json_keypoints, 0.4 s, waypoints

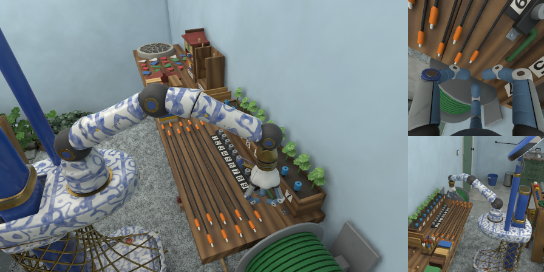R 607 -297 86, 0 -9 -100, 100 2 0, 24, tips 0 -20 133, 17 10 132, -17 10 132. Base. Camera 279 -726 750, 24 76 -61, 95 -32 -3
{"arm": {"points": [606.3, -286.4, 205.0, 584.7, -297.5, 85.5, 628.4, -296.7, 85.5], "thumb": [0.0, -19.7, 132.9], "index": [17.4, 9.8, 132.5], "middle": [-17.3, 9.8, 132.5]}, "base": [0.0, 0.0, 0.000]}

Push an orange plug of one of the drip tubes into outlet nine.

{"arm": {"points": [605.4, -285.3, 122.2, 579.6, -291.5, 3.1, 623.5, -291.4, 1.7], "thumb": [0.0, -19.9, 133.0], "index": [17.6, 10.0, 132.6], "middle": [-17.5, 10.0, 132.6]}, "base": [0.1, -0.2, 0.000]}
